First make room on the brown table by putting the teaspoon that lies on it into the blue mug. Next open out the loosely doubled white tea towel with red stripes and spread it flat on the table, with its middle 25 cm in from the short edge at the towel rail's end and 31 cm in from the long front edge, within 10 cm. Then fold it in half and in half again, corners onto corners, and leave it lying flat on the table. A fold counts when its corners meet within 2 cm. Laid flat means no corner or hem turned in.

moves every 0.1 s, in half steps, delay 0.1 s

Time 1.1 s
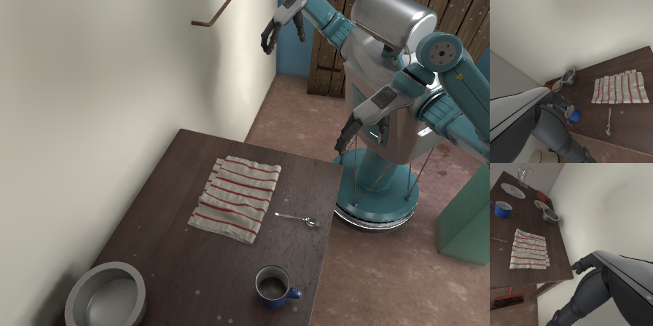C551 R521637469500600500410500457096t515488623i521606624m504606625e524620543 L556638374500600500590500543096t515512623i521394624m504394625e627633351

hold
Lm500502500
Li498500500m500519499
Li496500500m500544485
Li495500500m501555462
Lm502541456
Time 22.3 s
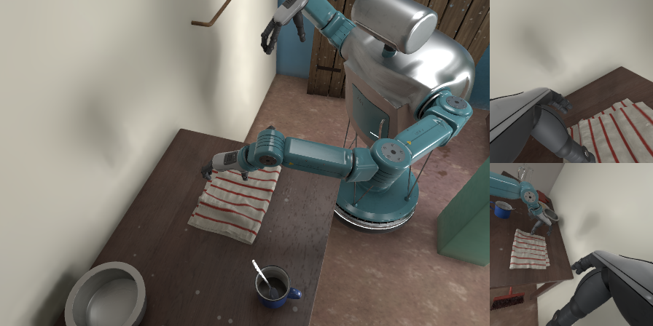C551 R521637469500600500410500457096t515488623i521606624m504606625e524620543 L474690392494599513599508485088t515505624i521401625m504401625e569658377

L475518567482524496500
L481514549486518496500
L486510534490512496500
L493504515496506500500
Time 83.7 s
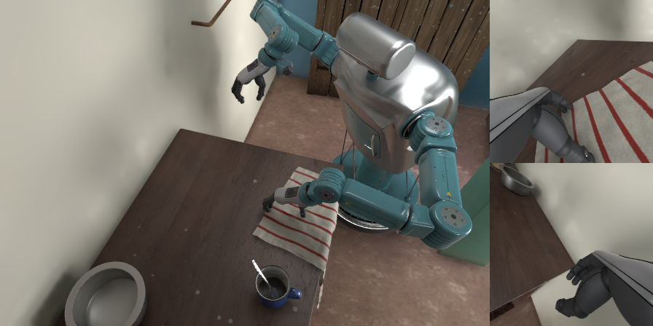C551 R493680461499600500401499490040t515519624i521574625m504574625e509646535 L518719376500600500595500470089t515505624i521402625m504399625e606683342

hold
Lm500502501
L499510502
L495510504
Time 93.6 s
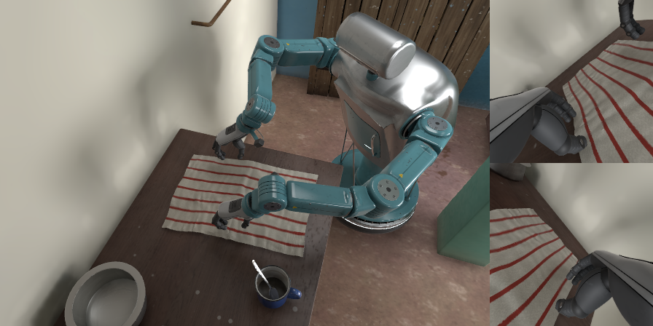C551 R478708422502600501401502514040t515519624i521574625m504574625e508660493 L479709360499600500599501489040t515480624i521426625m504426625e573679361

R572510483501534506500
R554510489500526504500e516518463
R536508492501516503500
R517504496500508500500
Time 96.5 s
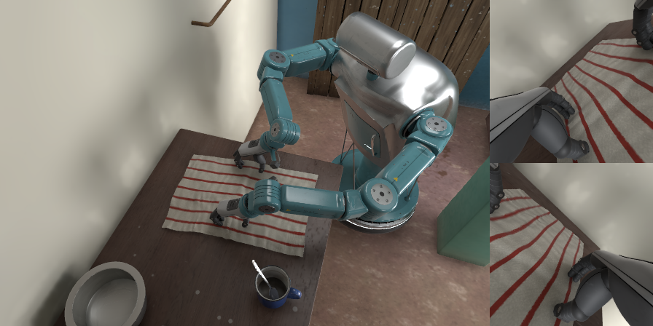C551 R491720419499600501407499538056t515512624i521582625m504582625e513667481 L477720367498600500598502479056t514489624i521418625m504418625e571685362

Rt500512500i500489500m500489500
Rt500513500i500488500m500488500
Rt500512500i500490500m500490500
R497506501t501505499i500498500m500499500 Lt502500501
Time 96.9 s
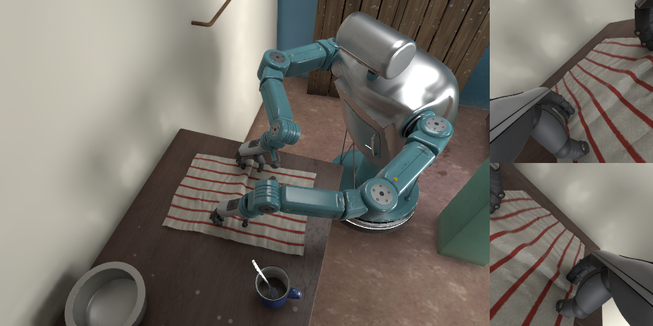C551 R491719419499600501407499538037t515520625i521571625m504572625e513667481 L477720367499600500598501479056t515489624i521418625m504418625e571685362

Rt501510498i500495499m500498499
Rt501513497i499492498m500496499
hold
Rt501508498
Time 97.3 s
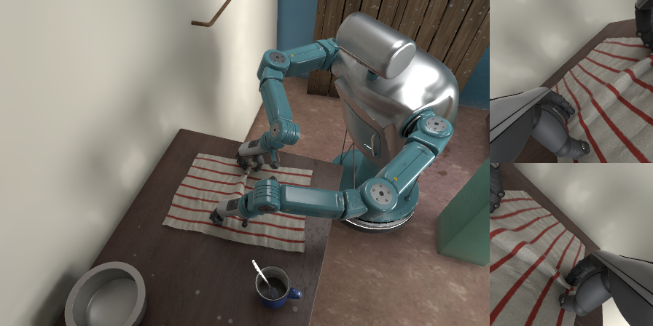C551 R491720419499600501407499538020t516531623i521564624m504567624e512667481 L477719367499600500598501479056t515489625i521418625m504418625e571685362

Rt500505500i500497500m500497500 L501506498
R500504500t500501500 Lt501495500i500505500m500505500
Rt500499501i500499501 Lt500495500
R500506500t500497501m500499501 Lt500496499i500505500m500505500
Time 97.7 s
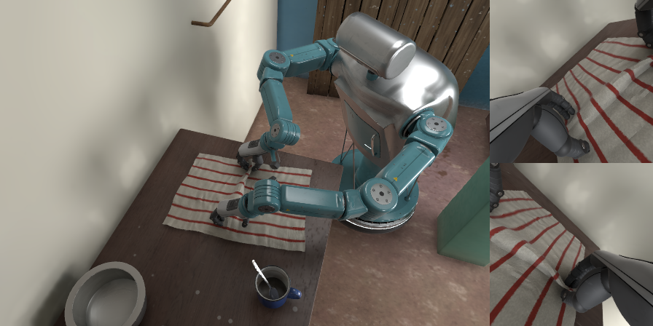C551 R491720419498600501407498538011t516536622i520560624m504564624e513667481 L477719367499600500598501479052t515488625i521420625m504420625e571685362

Rt500496502i500501501 L498508499t500496500i500505500m500505500
R501506498 Lt500496500
Lt500495500
Rt499496501m500499500
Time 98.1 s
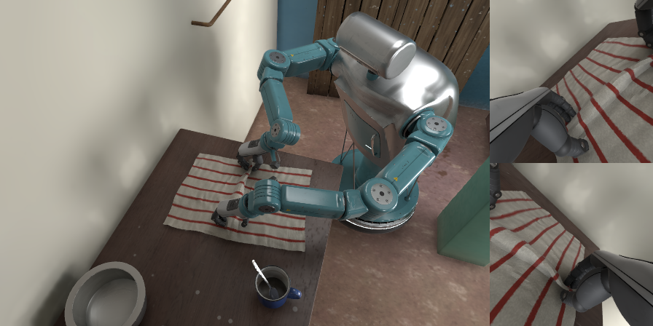C551 R491720419498600501407498538012t516535623i520560625m504563625e513667481 L477719367499600500598501479044t515486625i521426625m504426625e571685362

Lt500495500
Lt500497500i500501500m500501500
Ri501502500 Lt501492499i500505499m500503499
Ri501502501m500500501 Lt501487498i500508499m500505499
R500506500 Lt501485498i500508499m500505499
Lt501490499
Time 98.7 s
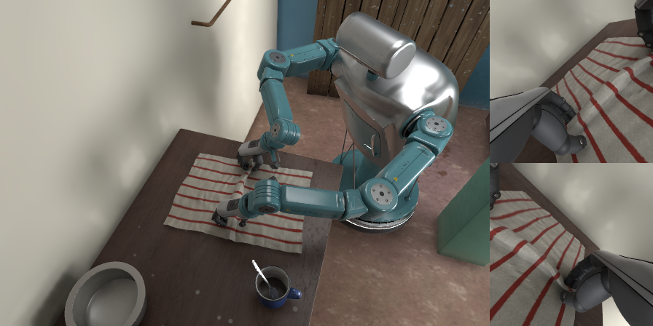C551 R491720419498600501407498538012t516534623i521561625m504563625e513667481 L477720367499600500598501479031t515477624i521432624m504430624e571685362

Rt500497501 Lt500497500m500503500
hold
R501506498 L498508499t500502501i500500501
Ri500501500 Lm500501501
Lt500503501
L500508500t500502500m500502500
hold
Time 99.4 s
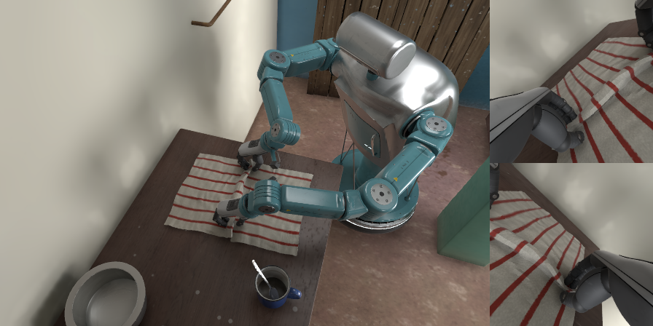C551 R491720419498600501407498538014t515533624i521561625m504563625e513667481 L477720367498600500598502479022t515472624i521436625m504434625e571685362

hold
Lt500502501
hold
Rt500499500i500499500m500499500 Lt500501500i500501500
Rt500504499i500497499m500498499 Lt501496500i500503500m500502500
Rt501508498i500494498m500496499 Lt501492498i500506498m500504499
Rt501510497i500493498m500496499 Lt501490498i500507498m500504499
Lt501490498i500507498m500504499
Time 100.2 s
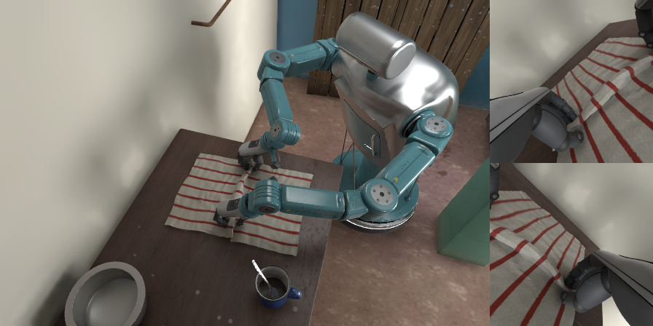C551 R491720419499600501407498538009t515536623i521558624m504561624e513667481 L477720367498600500598502479017t515470623i521439625m505437624e571685362

Rt500505499m500498500
R500504500 Lm500502500
Rt500504499i499497499m500499500 L499508497t500497499i500503500m500502500
R500506500t500504499i499496499m500498500 Lt500496499m500502500
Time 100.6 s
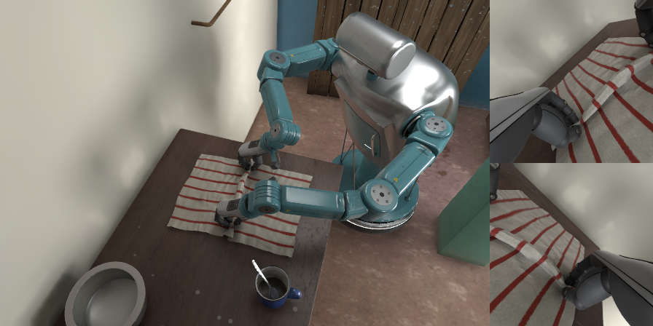C551 R491720419498600501407498538000t516541622i521555623m504557624e513667481 L477720367498600500598502479003t516461622i521445623m505442623e571685362

Li500503499m500502500
Lt500496499i500503499m500502500
Rt500505499 Lt500495499i500504499
Ri500495499m500499500 L500508500
Lm500501500
Rt501506498m500498500 L500510500t500495498i499505499m500502500
Ri500494498
Lt501494498
Rm500498499
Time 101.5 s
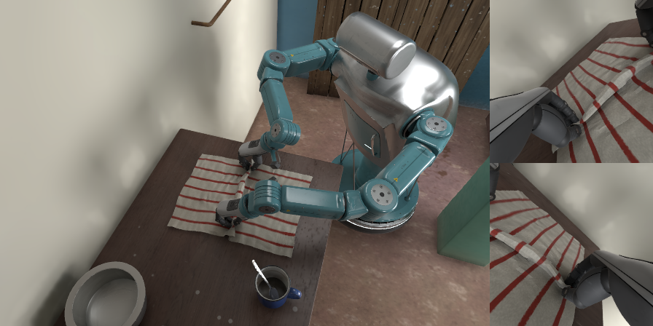C551 R491720419498600501407498538000t516541622i521554624m504554624e513667481 L477720367498600500598502479000t516461622i520447624m505446624e571686362

Lt501493498m500501500
Li500505499
Rt500507498
Rm500499500 Lt501492498m500501500
Li500505498m500502500
R498504499 L501508498
R498500499m500498499 L501504498t501492497i500506498
R500494500t500507497 L499496497
R500484500i499493498 L501486498
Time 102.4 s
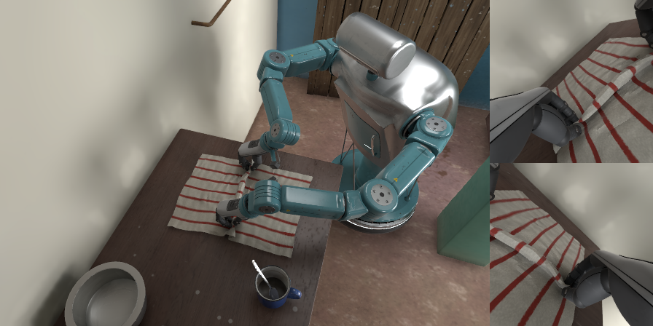C551 R491720419499600501407498538000t516541623i521555624m504554624e513667481 L477720367498600500598502479000t516461623i521447624m505447624e571685362

R500472500 L500474500m500503499
R500462500m500499500 L500462500
R500458500 L497458501
R500454500 L500454500t501491498
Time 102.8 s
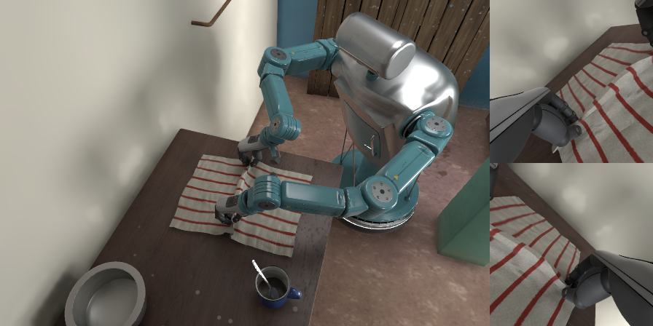C551 R491713419499600501407498538000t516540623i520554625m504553624e513664482 L477714367498600500598502479000t516461623i521447624m504447624e570683362

R500454500 L500452500
R500454500t501509498 L500454500i499507498
R500464500 L499464502t500491497m500503499
R500474500t501509497 L500476500t500490497i499508497
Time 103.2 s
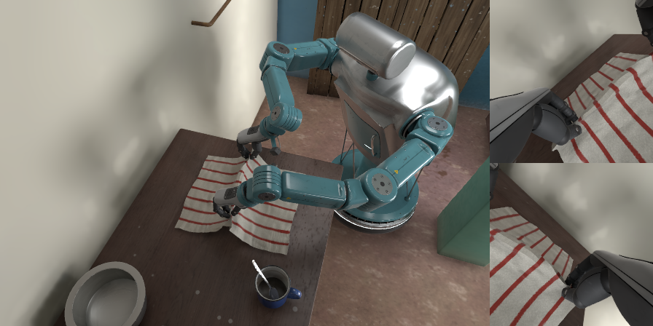C551 R491703419499600501407498538000t516541623i520554625m504553624e515659482 L477704367498600500598502479000t516461623i521447625m504447624e569677364

R498486499t501509497i500492498m500498500 L498486499i500508497m500504499
Ri500492497
L500500500i500509497
Rt501510497i499491497m500498499 Lt501489496m500504498
hold
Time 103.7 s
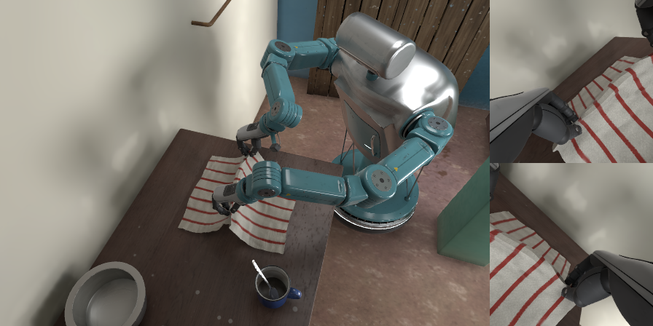C551 R491701419499600501407498538000t516541623i521554625m504552624e516658481 L477701367498600500598502479000t516461624i522447625m504448625e568675366

hold
Rt501511496m500498499
Rm500497499
hold
R500504500 L500502500
R502508501i500490496 L500506500
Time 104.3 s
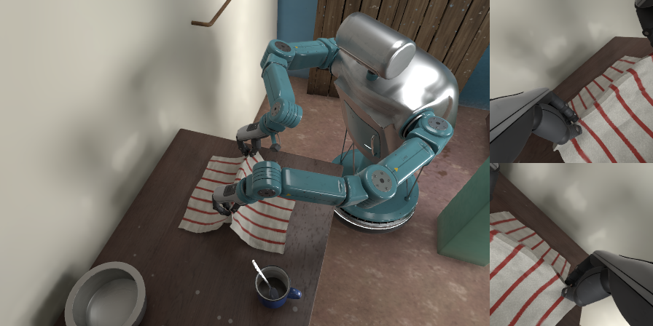C551 R491701419499600501407498538000t516541624i521554626m504551624e516658481 L477701367498600500598502479000t516461624i522448625m504449624e568675366

R503516499 L500512500
R503522499 L500518500
R504526498 L500522500
R504528498 L500522500
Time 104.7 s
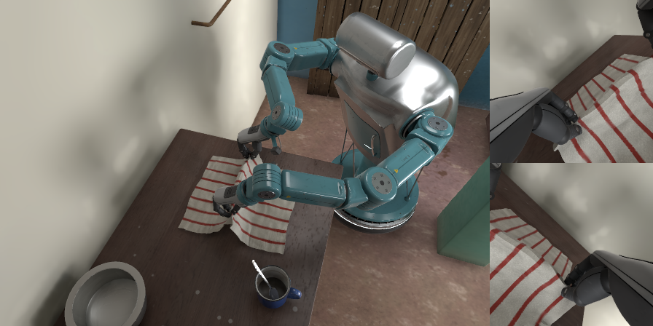C551 R492705418499600501407498538000t516541624i522554626m504551624e515659481 L477704367498600500598502479000t516461624i522448625m504449624e569677365

R507528497 L500520500
R506526499 L500520500
R503522499 L500516500
R501514498 L500512500
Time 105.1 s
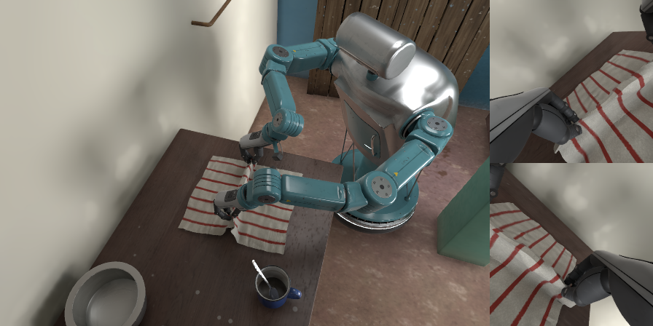C551 R493710418499600501407498538000t516541624i522554626m504551624e515662481 L477709367498600500598502479000t516461624i522448625m504449624e569680364

R501506498
hold
hold
R496500502
R491498504i499491496
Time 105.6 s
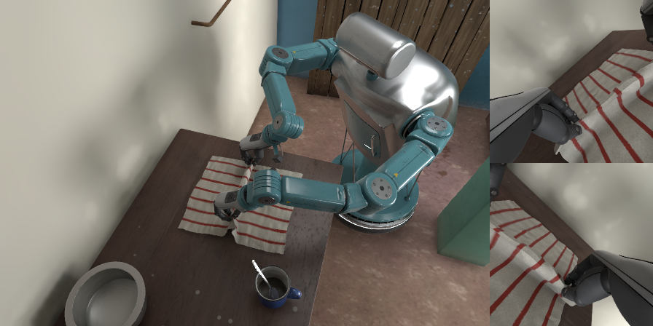C551 R493712418499600501407498538000t516541624i522554626m504551624e514663481 L477710367498600500598502479000t516461624i522448625m504449624e569680364

R488496504499498502500t500504498i499497498m500504500
R488496504501496503500t499491500i499509500m500513501
R493498503501494503500t499482501i499516500m500514501
R497500501501494503500t499481501i500517500m500515501
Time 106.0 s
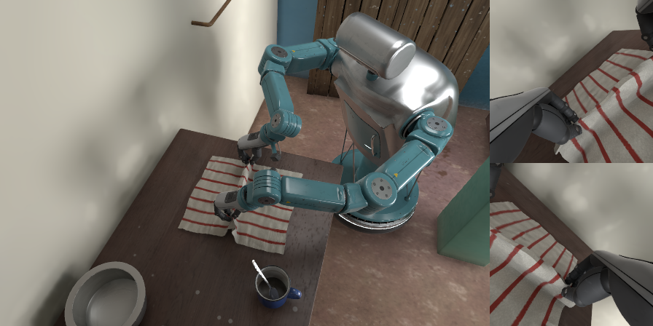C551 R490711419497600501407497536005t516538623i521558625m504559624e514662482 L477710367498600500598502479000t516461624i522448625m504449624e569680364

R500502500501494506500t500488501i500510500m500510501
R500502500501492506500
R500504500t500499500
R499506502501496503500
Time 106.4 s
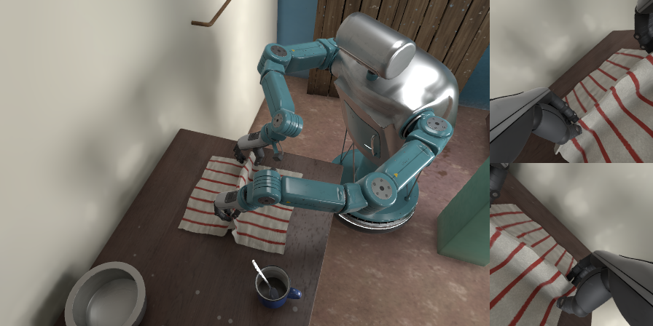C551 R490711419494600502405494531033t515522625i521571625m504571625e513662483 L477710367498600500598502479000t516461624i522448625m504449624e569680364

R502510501
R502512501
R501512498
R501512498
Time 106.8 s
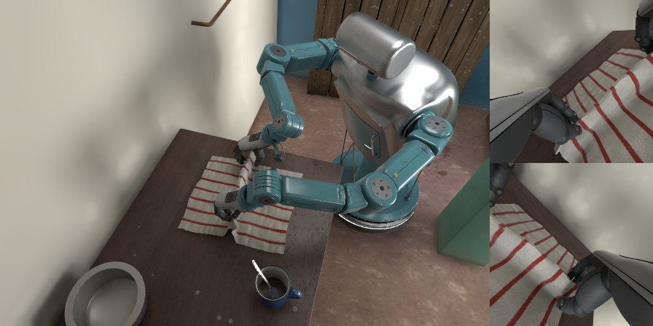C551 R490713419493600502405493530033t515523624i521571625m504571626e513662483 L477710367498600500598502479000t516461624i522448625m504449624e569680364

R503512499
R504514500
R507514497
R510514495e498518496
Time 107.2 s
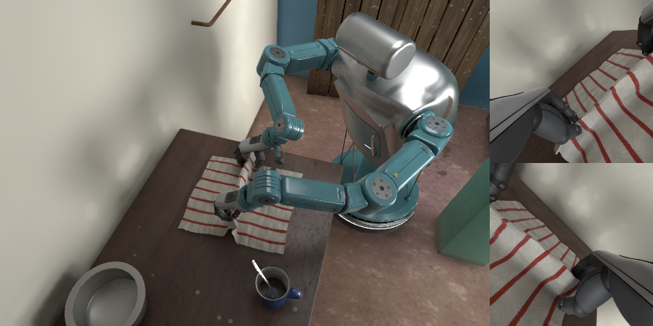C551 R491716419493600502405493530033t515523624i521571625m504571626e513664483 L477710367498600500598502479000t516461624i522448625m504449624e569680364

R512514496e496524495
R511514497e498520496
R507510497e499512497
R504506498
